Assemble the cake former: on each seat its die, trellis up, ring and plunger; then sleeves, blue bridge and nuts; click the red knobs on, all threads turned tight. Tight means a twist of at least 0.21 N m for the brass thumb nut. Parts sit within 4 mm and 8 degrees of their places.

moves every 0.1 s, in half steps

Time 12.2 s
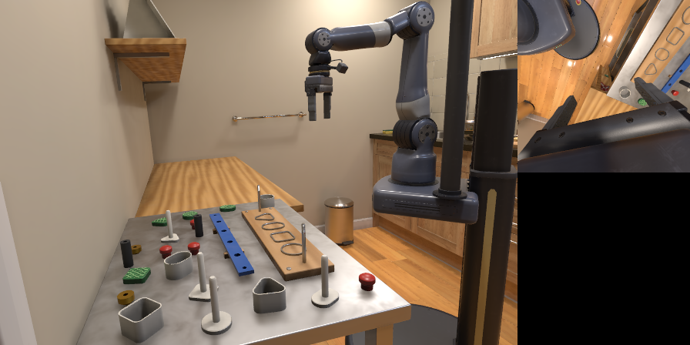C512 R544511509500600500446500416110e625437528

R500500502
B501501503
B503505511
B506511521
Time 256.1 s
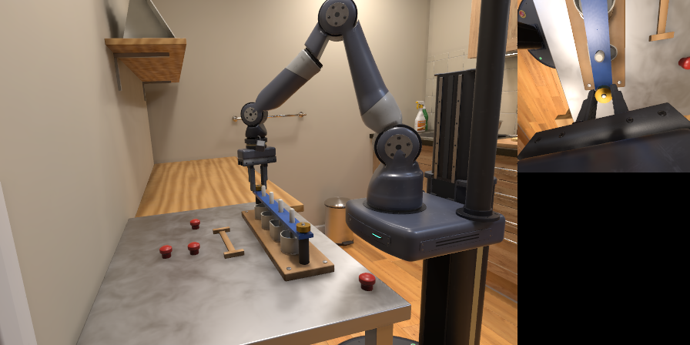C512 R493562493500600500406500466027e551445475

R500500502500612500500
R500498502500614500500
R502498502500612500500
R502498502500612500500
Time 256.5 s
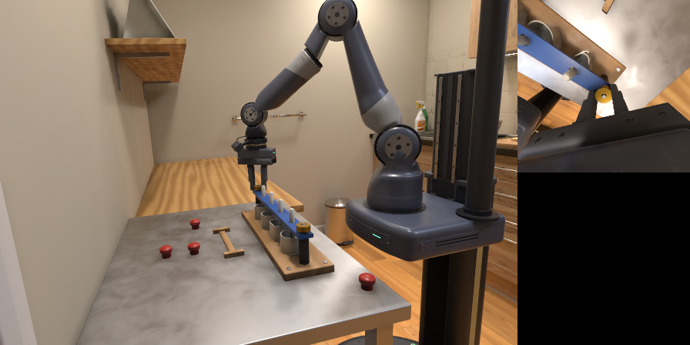C512 R493562493500600500413500548027e551445475

R502498502500612500500
R502498502500612500500
R502498502500610500500
R502498502500610500500
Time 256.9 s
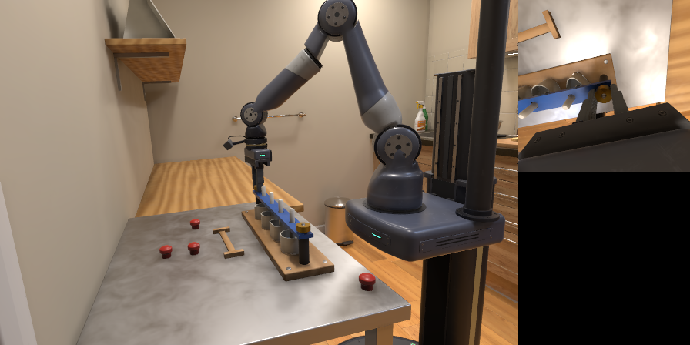C512 R493562493500600500478500598027e551445475

R502498502500586500500
R502498502500542500500
hold
hold
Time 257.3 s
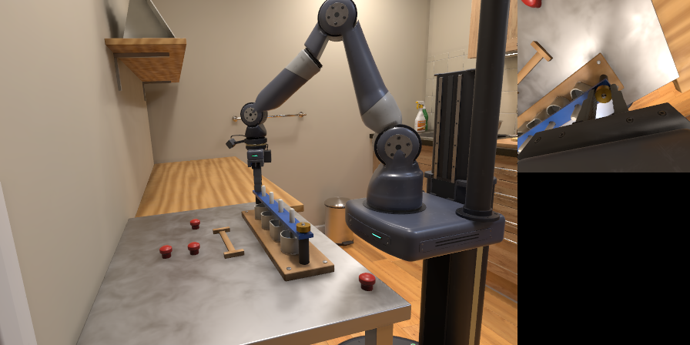C512 R493562493500600500508500600027e551445475

R502498502500500500510
hold
R502498502500498500500
R502500500
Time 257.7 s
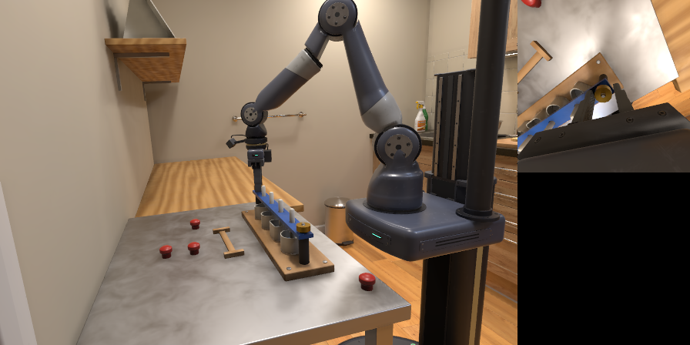C512 R493562493500600500507500600037e551445475

R502500500500492500500
R500500500500452500500
R500500500500408500500
R500500500500388500500
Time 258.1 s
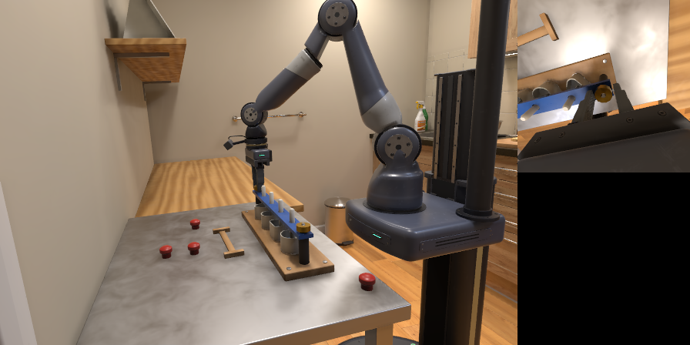C512 R493562493500600500462500592037e551445475

R502500500500382500500
R500500500500386500500
R500498500500384500500
R500498502500386500500
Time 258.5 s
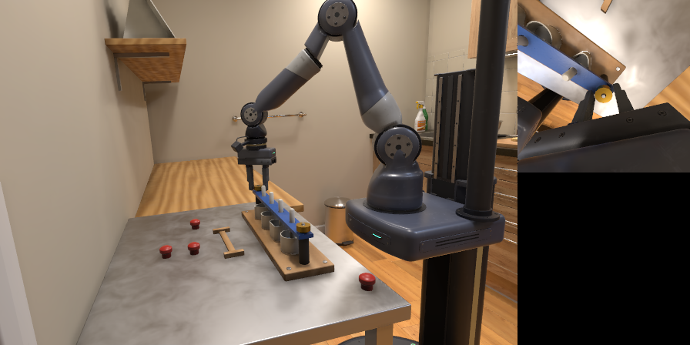C512 R493562493500600500405500530037e551445475

R502500502500386500500
R502500500500386500500
R500500500500382500500
R500498500500384500500
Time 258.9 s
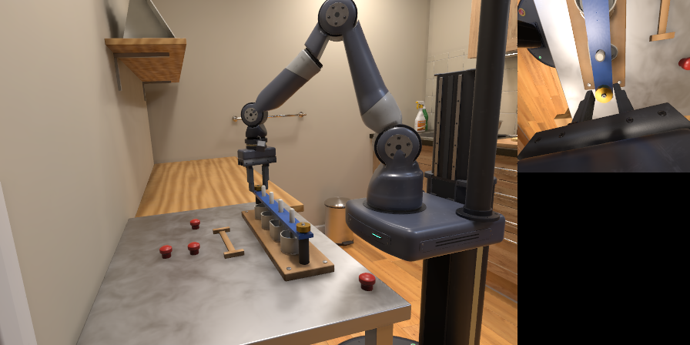C512 R493562493500600500415500447037e551445475

R500498500500384500500
R502500500500384500500
R502500500500384500500
R500500502500384500500
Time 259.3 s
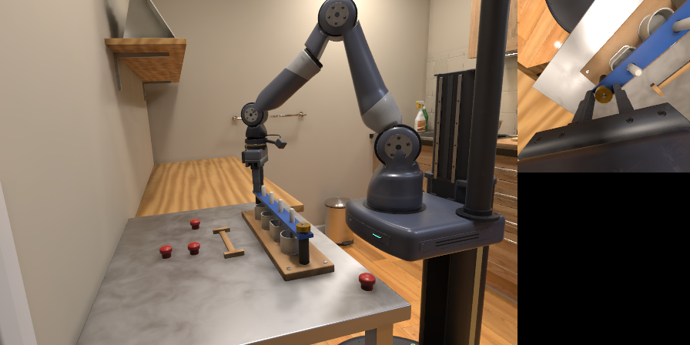C512 R493562493500600500487500401037e551445475

R500498502500386500500
R500500500502384500500
R502500500502392500500
R502500500500434500500
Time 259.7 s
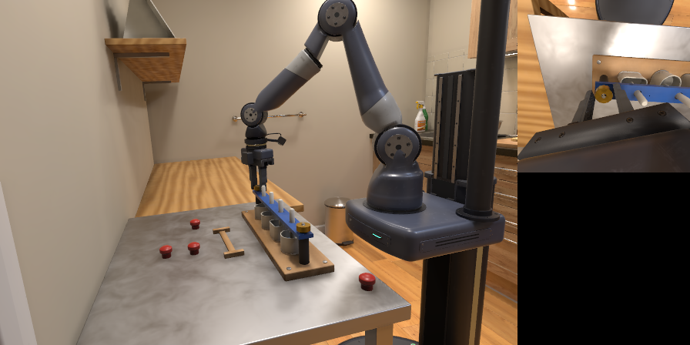C512 R493562493500600500558500418037e551445475

R500498500500478500500
hold
R502500500500500500500
R502500502
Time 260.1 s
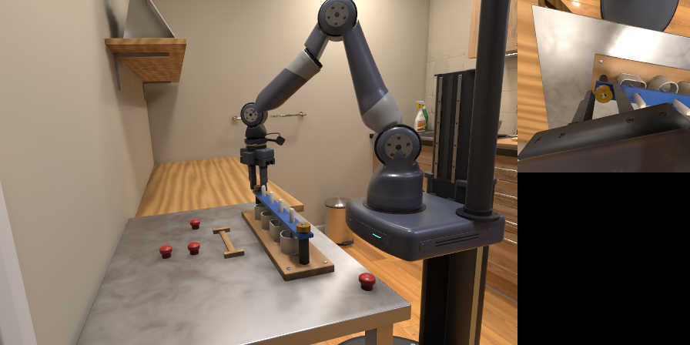C512 R493562493500600500566500425037e551445475

hold
hold
hold
R500500500500500500478
hold
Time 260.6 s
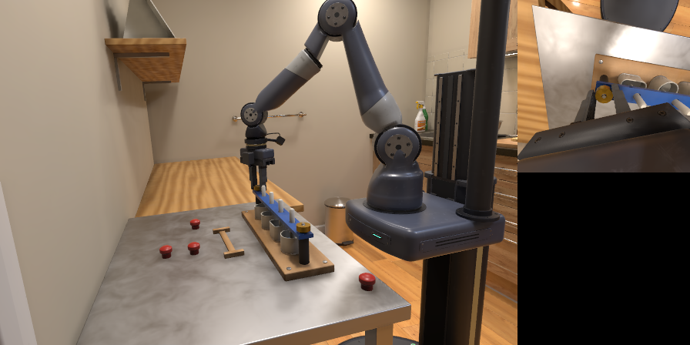C512 R493562493500600500566500425028e551445475

hold
hold
R500498500500524500500
R500498500500568500500
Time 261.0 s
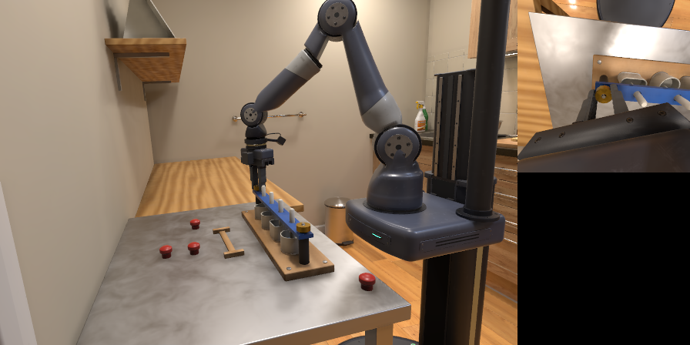C512 R493562493500600500554500416027e551445475

R500498500500596502500
R500498500500606502500
R500498500500608500500
R500498502500606500500
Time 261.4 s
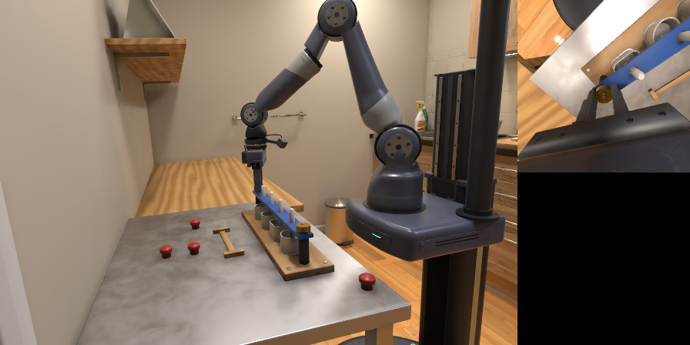C512 R493562493500600500488500401027e551445475

R500498502500606500500
R500498502500606500500
R500498502500606500500
R500498502500608500500
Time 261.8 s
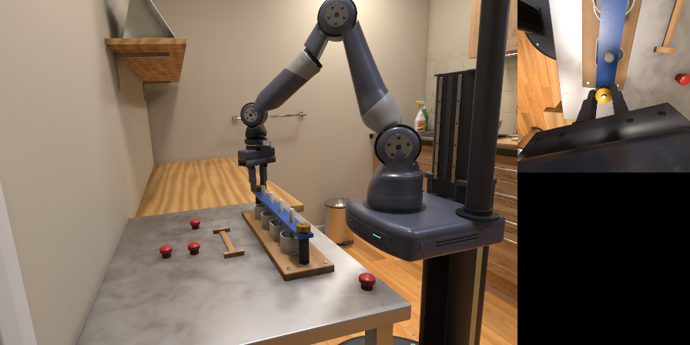C512 R493562493500600500415500448027e551445475

R500498502500606500500
R500498502500608500500
R500498502500606500500
R500498502500608500500
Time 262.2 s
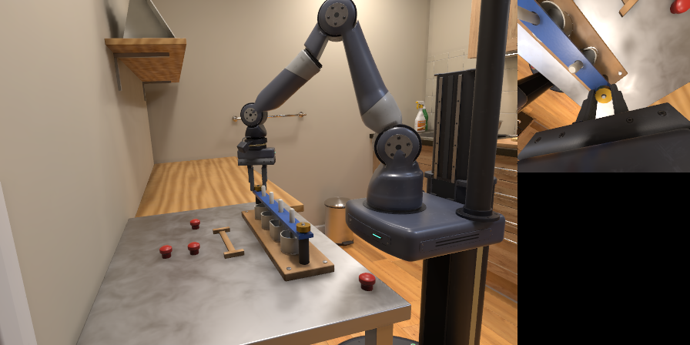C512 R493562493500600500401500516027e550445475

R502498502500608500500
R502498502500606500500
R502498502500582500500
R502498502500540500500
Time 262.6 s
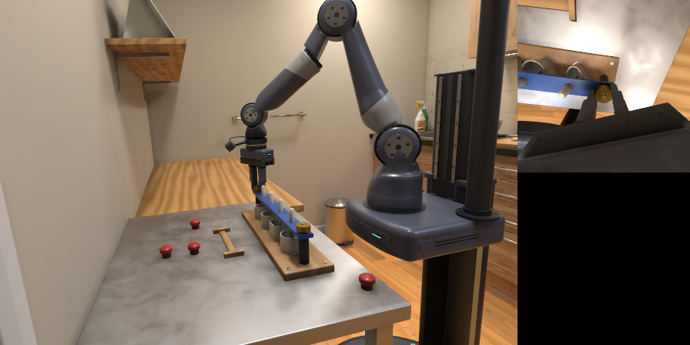C512 R493562493500600500439500579028e551445475

hold
hold
hold
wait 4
R500496500500532500500
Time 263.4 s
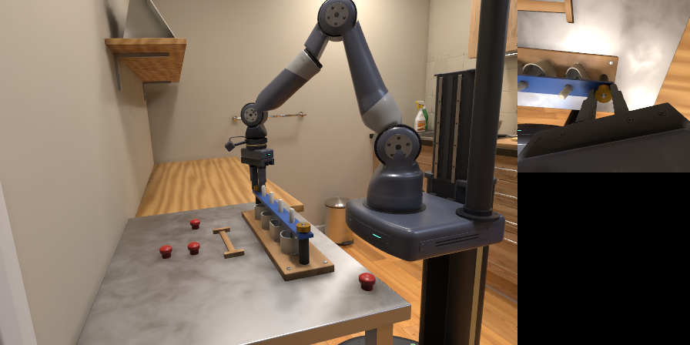C512 R493562493500600500443500582028e551445475

R500496500500558500500
R500498500500546500500
R502498502
hold
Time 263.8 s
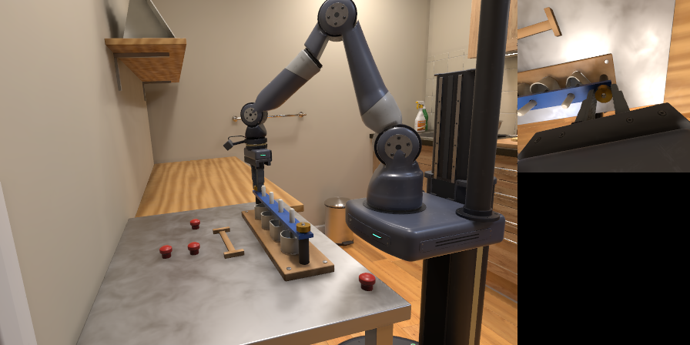C512 R493562493500600500465500594029e551445475

hold
R502498502500502500510
R502498502500502500509
hold
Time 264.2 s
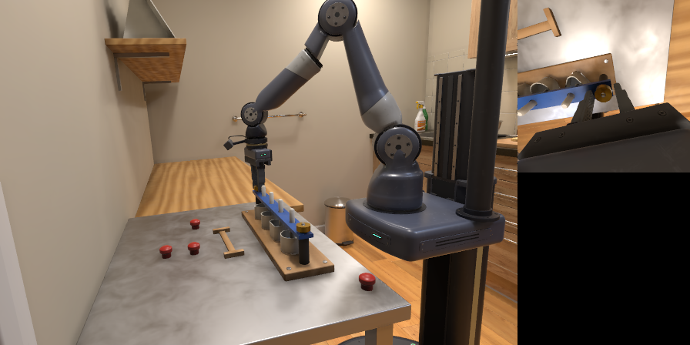C512 R493562493500600500466500594039e551445475

hold
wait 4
R500484500
R500466498500498500500
R495450497500494500500
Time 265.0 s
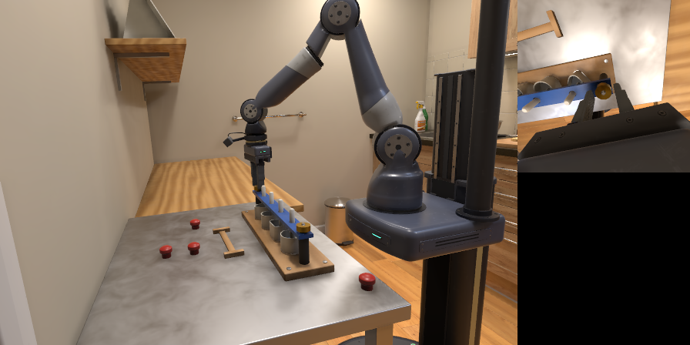C512 R493558493500600500466500594038e553444475

R482446494500488500500
R456468485500470500500
R431502474500452500507
R409534467500436500500
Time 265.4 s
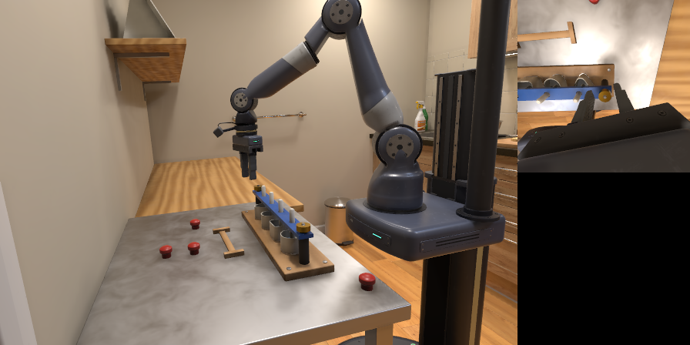C512 R484552490500600500446500584038e550445473

R400550463500430500500
R395556462500428500500
R395556460500426500500
R397554461500428500500
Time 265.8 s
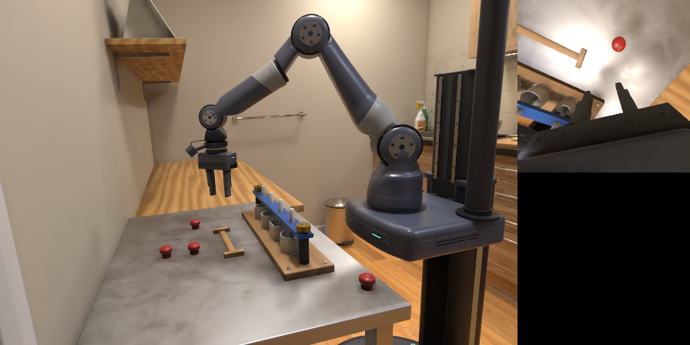C512 R461564482501600500410501544045e529458472

R406550465498434502500
R431536476498450502500
R456524485498468502500
R480510492500484502500
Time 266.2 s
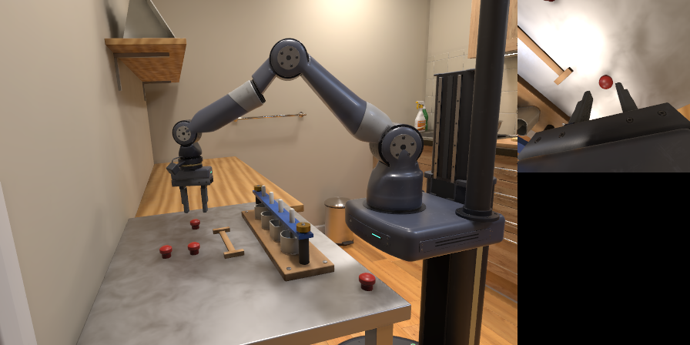C512 R446572477501600500400501509045e516470470

hold
hold
hold
hold
hold
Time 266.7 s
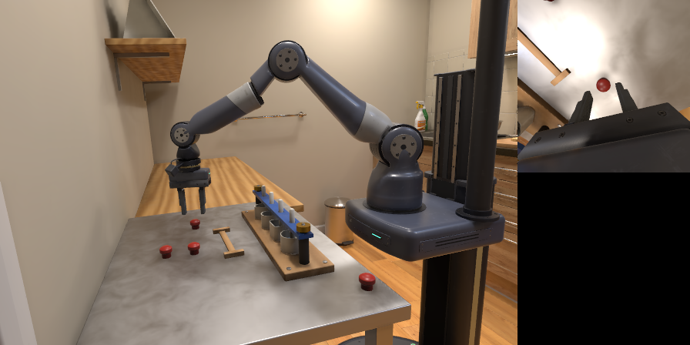C512 R444573476501600500400500505045e516471470

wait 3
R502510502
R502522502
R502532502
R502536500
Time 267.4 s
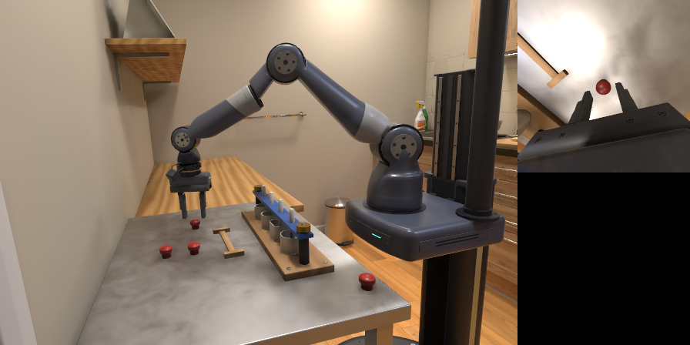C512 R444576476500600500400500505045e514473470

R502530500
R500516500
R502506502
hold
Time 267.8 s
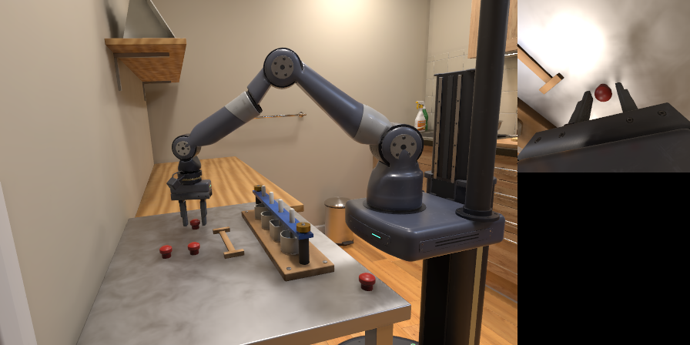C512 R444582476501600500400501505045e513475470

hold
R502498500498500500460
R502498500498500500460
R502498500500500500460
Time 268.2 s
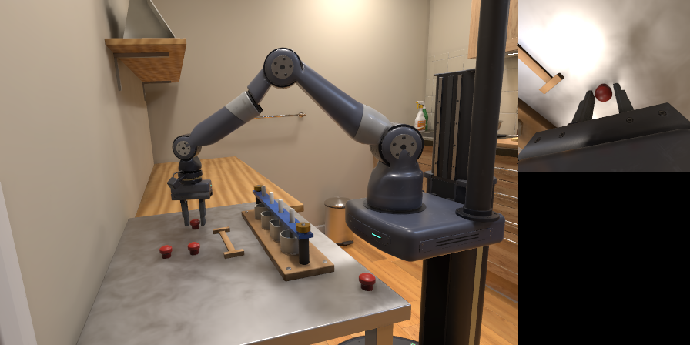C512 R444582476500600500400500505033e513475470

R502498500500500500467
hold
hold
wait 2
R502486502
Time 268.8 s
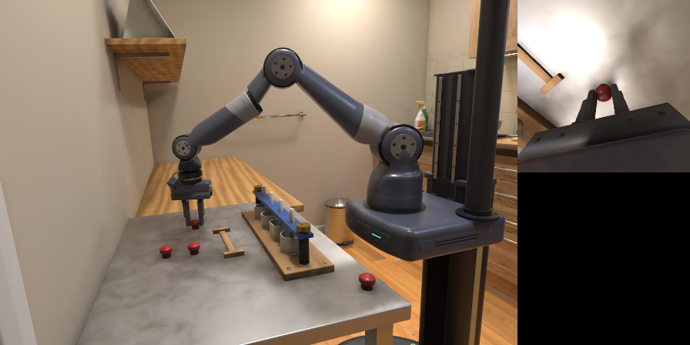C512 R444582476501600500400501505028e513475470

R509470502500496500500
R527450502500482500500
R550438503500466500500
R577434504500448500500
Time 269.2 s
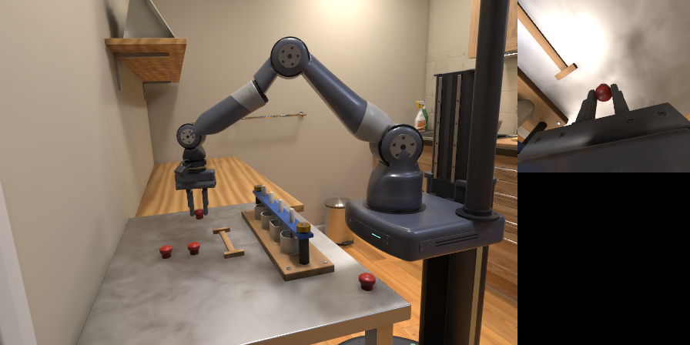C512 R450572476500600500400500491028e520467470

R597438505500436500500
R608440505500428500500
R606442505500428498500
R608440507500426498500
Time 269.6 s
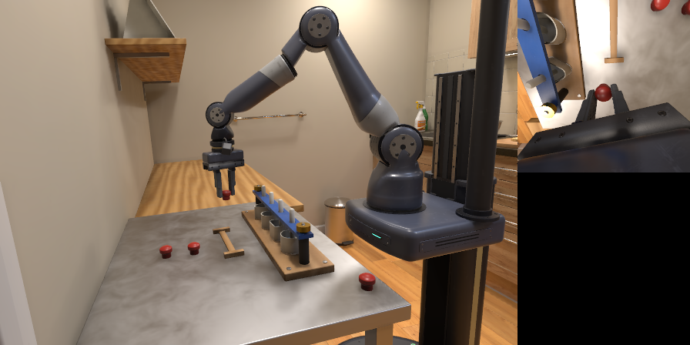C512 R471559477500600500418499443028e539450470

R606444507500428498500
R597452505502434498500
R585462504502442498500
R560478503500460498500
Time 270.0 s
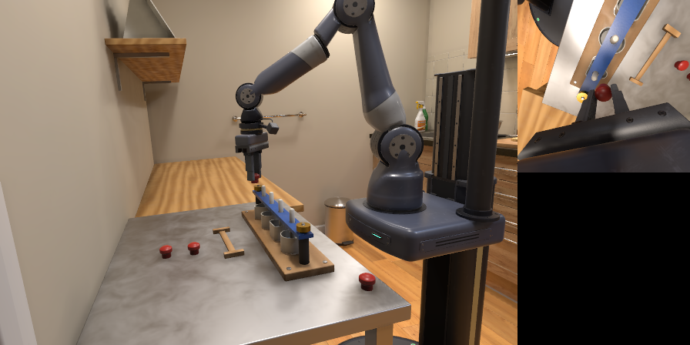C512 R490550477500600500451500413028e560441468

R531494503500478498500
R513500501
R504500501
R500500502500500500500
